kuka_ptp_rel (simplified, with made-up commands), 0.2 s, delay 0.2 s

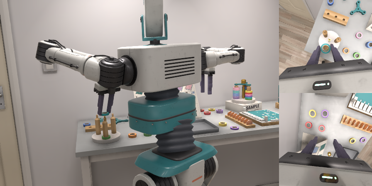R joints 83 96 -81 78 -89 93 -89, 314 -660 164, 0 2 -100, -94 33 1, 71. L joints 107 25 -106 124 -102 78 -77, 405 65 165, 34 1 -94, 3 -100 0, 45. Torso joints 380. Base. Camera -773 776 509, 76 -62 -19, -63 -77 -5

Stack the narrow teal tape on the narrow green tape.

R: PTP_REL {A1 -4.72, A2 -2.93, A3 -3.37, A4 -5.19, A5 3.98, A6 -7.49, A7 -2.54}
R: GRIP(65.6)
L: GRIP(29.6)
